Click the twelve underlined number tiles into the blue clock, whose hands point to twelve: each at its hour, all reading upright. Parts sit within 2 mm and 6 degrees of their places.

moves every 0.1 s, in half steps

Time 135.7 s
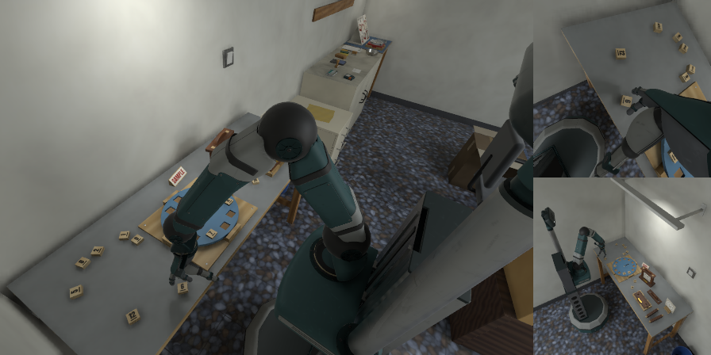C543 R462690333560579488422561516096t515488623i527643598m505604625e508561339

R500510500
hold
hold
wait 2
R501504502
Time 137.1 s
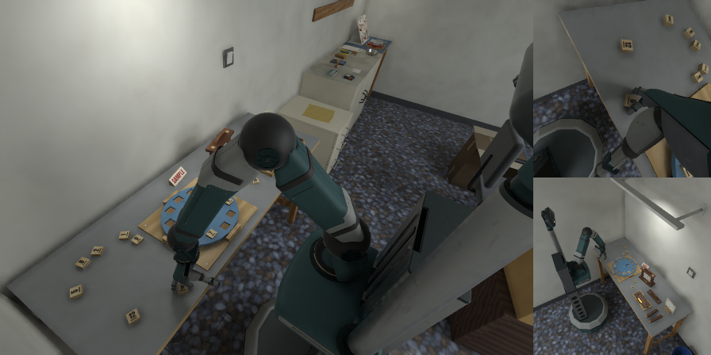C543 R462701334560580492421560510096t515488623i527643598m505604625e501566339

R500498531500442500500
R495500535500432500500
R490500535500426500500
R484500534500422500500
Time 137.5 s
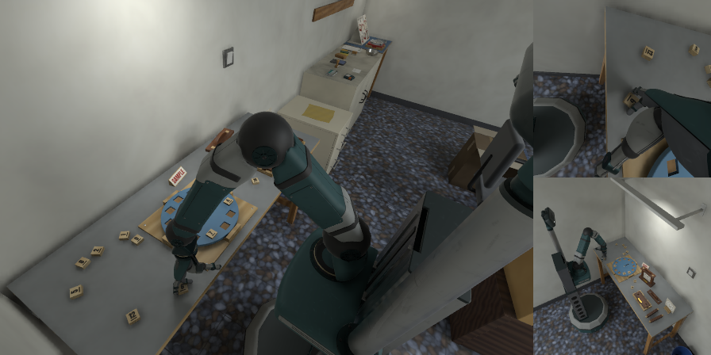C543 R461701343556580522426560471096t515488623i527643598m505603625e500567341

R481500534500422500500m499501501
R474500532500422500500
R469500526500420500500
R465500521500418500500m499502500
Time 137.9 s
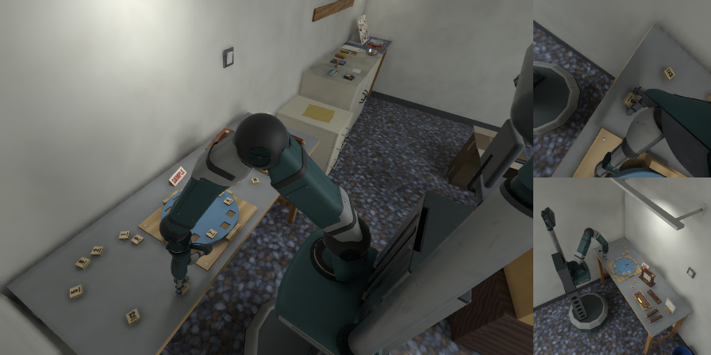C543 R455700350533580550455560434096t515488623i527643598m504603626e498569343

R463500515500420500500m499503499
R464500510500426500500
R468500506500436500500m500503498
R481500503500458500500m501500499
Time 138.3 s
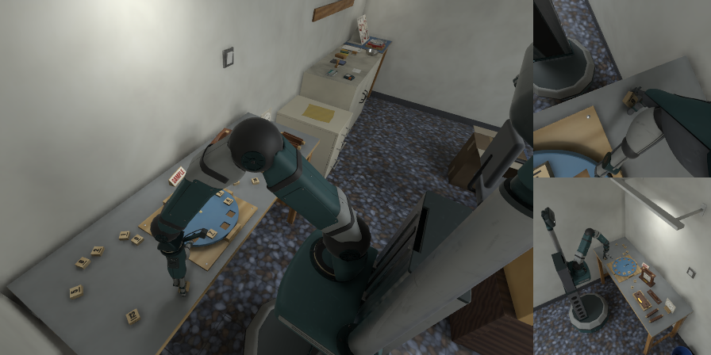C543 R446700353502580560497560420096t515488623i527643598m503605625e495571342

R490500501500480500500m501499500
R496500501500492500500m501498501
hold
R500500500
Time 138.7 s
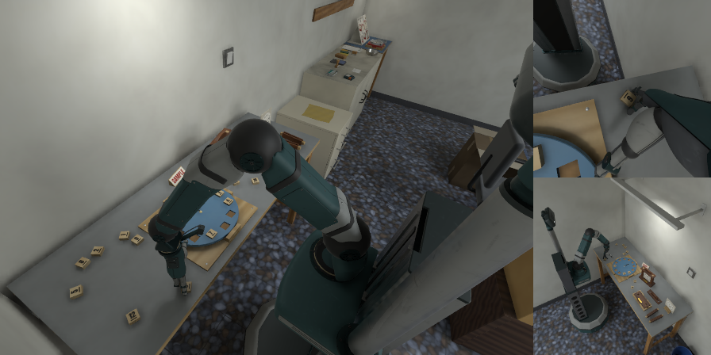C543 R444700353496580560505560420096t515488623i527643598m504604625e495571342

hold
R500498500
R500490500
R502480499
R502472499500502500500
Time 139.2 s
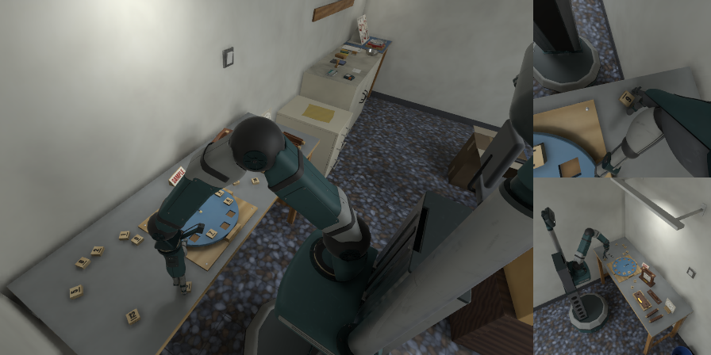C543 R444697353496580560505560420096t515488623i527643598m504604625e496570342

R499470498500506500500
R496480493500520500500
R495492481500534500500
R490500469500552500500
